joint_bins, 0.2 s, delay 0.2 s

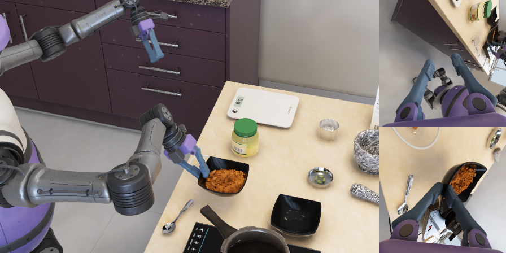R joints 105 44 -110 107 -118 89 18, 556 -302 107, 43 -42 -80, 58 -55 60, 4. L joints 72 29 -39 52 -89 95 25, 657 234 154, 8 -68 -73, 9 -72 69, 38. Torso joints 144. Camera 25 -1398 1326, 31 69 -65, 90 -44 -4

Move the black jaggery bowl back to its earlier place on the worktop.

122 131 125 120 122 119 123 0 128 128 128 128 128 128 128 98 128
